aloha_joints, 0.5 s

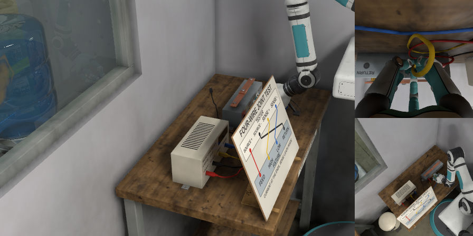R joints 25 65 131 -21 -64 -44, 480 -107 47, 74 0 -67, 54 59 60, 9, tips 0 -10 145, 11 -3 146, 7 10 146, -9 13 146, -10 -3 146. Torso joints 835. Base. Camera -12 1611 1069, 38 -77 -51, -91 -42 -5
[0.433, 1.141, 2.294, -0.360, -1.108, -0.765, 0.06, 0.000, -0.010, 0.145, 0.011, -0.003, 0.146, 0.007, 0.010, 0.146, -0.009, 0.013, 0.146, -0.010, -0.003, 0.146, 0.835, 0.000, 0.000, 0.000]

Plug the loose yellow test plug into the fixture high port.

[0.417, 1.135, 2.274, -0.349, -1.073, -0.751, 0.14, 0.000, 0.013, 0.129, -0.022, 0.007, 0.117, -0.014, -0.019, 0.117, 0.012, -0.017, 0.118, 0.023, 0.007, 0.117, 0.834, 0.000, 0.000, 0.000]
